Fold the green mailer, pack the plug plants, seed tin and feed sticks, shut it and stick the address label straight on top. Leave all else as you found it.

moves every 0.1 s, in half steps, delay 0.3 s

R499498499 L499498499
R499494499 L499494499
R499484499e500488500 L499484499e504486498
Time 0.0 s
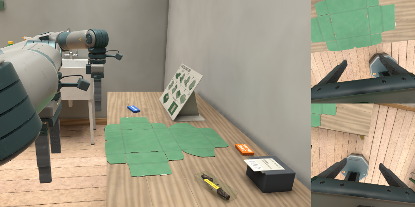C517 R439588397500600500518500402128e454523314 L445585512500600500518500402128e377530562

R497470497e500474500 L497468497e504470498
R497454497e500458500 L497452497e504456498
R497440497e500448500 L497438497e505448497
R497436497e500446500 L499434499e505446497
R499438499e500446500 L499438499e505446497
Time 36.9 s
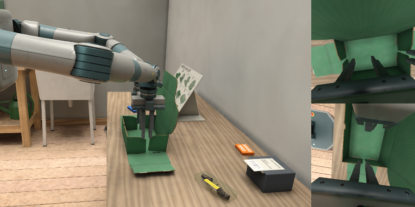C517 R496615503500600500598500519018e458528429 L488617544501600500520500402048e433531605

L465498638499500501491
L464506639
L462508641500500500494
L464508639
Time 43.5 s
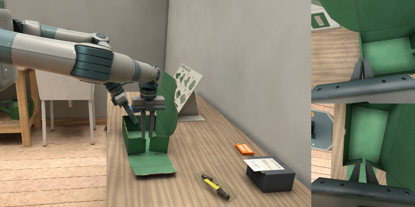C517 R496616503500600501598499519019e458528429 L482622559549586510520499402008e422533627

R488456607e518480597
R486480624500498500488e516492614
R486492632e513500624 Le503502494
R486496632e506508626
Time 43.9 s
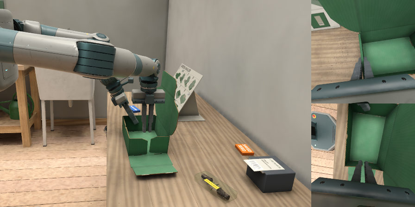C517 R496609508500600500598500520012e459524433 L482622559549586510521500402008e422533627

R485498631e500510632
R483504630e493514634 L499508501
R480514630e484520628 L499512501
R480520619e480524619 L499514501
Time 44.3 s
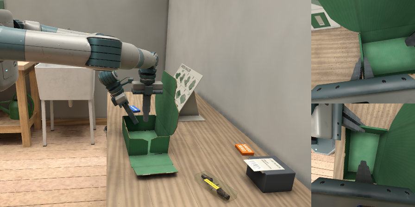C517 R494606529500600500598500520000e461523452 L482622559549586511521500402008e423533627

R480526597e479526602 L499516501
R485528567 L499518501
R492532536 L499520501
R498532514 L499524501
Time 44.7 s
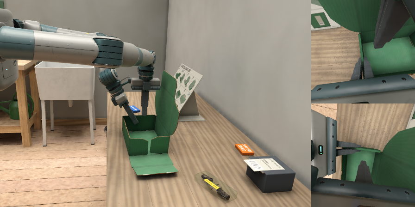C517 R491608551499600500598501520000e460526473 L482622559549586511521500402008e423532627

R500532503 L499526501
R500534500 L499528501
R500540500 L499530501
R500544500 L499534501
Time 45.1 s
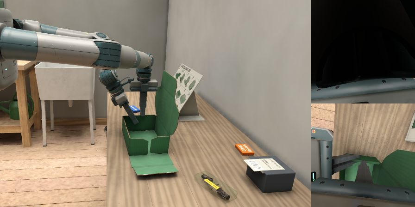C517 R489612559500600500598500520000e457529482 L482622559549586511521500402008e423532627

R500546500 L499536501
R500548500 L499538501
R500550500 L497540500
R500552500 L497542500
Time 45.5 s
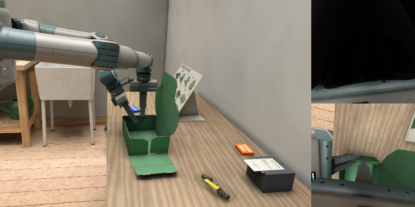C517 R489612559500600501598500520000e457530482 L482622559549586511521500402008e423533626

R500554500 L497544500
L497546500
R500556500 L497550500
L497552500
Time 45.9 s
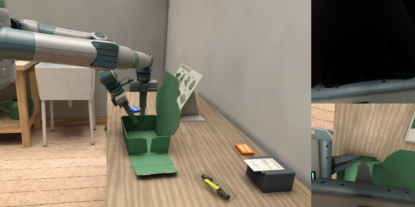C517 R489612559500600501598499520000e457530482 L482622559550586511522500402008e423533626

L497554500
R500558500 L497556500
L497558500
hold
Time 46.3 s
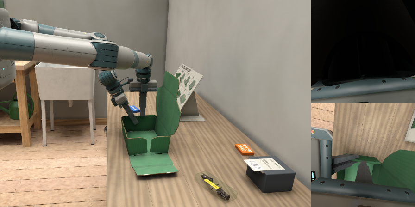C517 R489612559501600501598499520000e457530482 L482622559550586511522500402008e423533626

L497558500
R500556503
hold
hold
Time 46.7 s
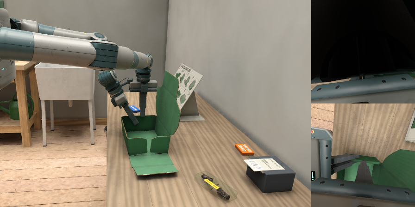C517 R489612559501600501598499520000e457531482 L482622559551585511522500402009e423534626

hold
hold
L496556502
R499552501
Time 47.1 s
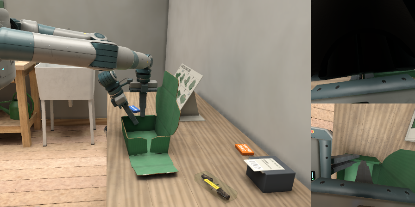C517 R489613559501600501598499520000e457531483 L482623559551585511522500402009e423534626

R498532496499502501500
R496508486499508501500 L497554500
R496476462497518503500e513474453 L496544502
R498448434497530503500e520456429 L496530502
